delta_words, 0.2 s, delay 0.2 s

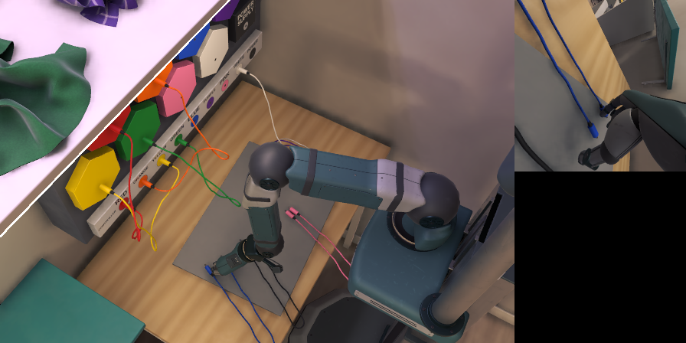R -69 1463 651, -15 86 49, -86 14 -50, 48, tips 15 4 124, 15 90 125, 6 43 74. Base. Camera 1493, 1 83 55, 100 -1 0

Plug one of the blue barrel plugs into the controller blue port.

R left 13 near 6 tipleft 1 close 17t501512484i501488482m500500500 B500500500
